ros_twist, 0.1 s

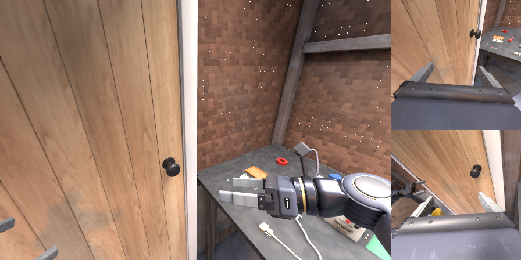R 294 -178 1114, 60 76 -26, 64 -65 -42, 110. L 309 235 1081, 81 -48 -33, -55 -81 -20, 110. Base. Camera 60 -25 1379, 89 -24 -40, -26 -97 0

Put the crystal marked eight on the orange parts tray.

right_twist: {linear: {x: 0.000, y: 0.000, z: 0.000}, angular: {x: 0.00, y: 0.00, z: 0.00}}
right_gripper: {position: 0.110}
left_twist: {linear: {x: 0.000, y: 0.000, z: 0.000}, angular: {x: 0.00, y: 0.00, z: 0.00}}
left_gripper: {position: 0.110}
cmd_vel: {linear: {x: 0.043, y: -0.076}, angular: {z: 0.30}}
